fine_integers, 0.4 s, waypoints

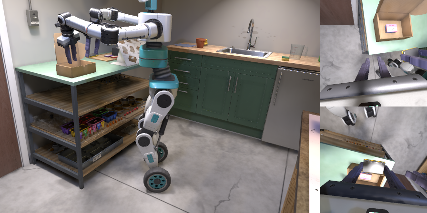R 447 80 1012, 16 -7 -99, 43 90 0, 79. L 532 223 996, 4 -36 -93, -48 -82 30, 30. Base. Camera 61 1715 1307, -5 -93 -37, -100 3 5
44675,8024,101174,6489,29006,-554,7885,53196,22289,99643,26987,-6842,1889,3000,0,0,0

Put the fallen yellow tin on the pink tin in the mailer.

44625,8099,101306,6497,28988,-573,6894,53149,22365,99730,26964,-6843,1884,3000,4898,-347,-1179
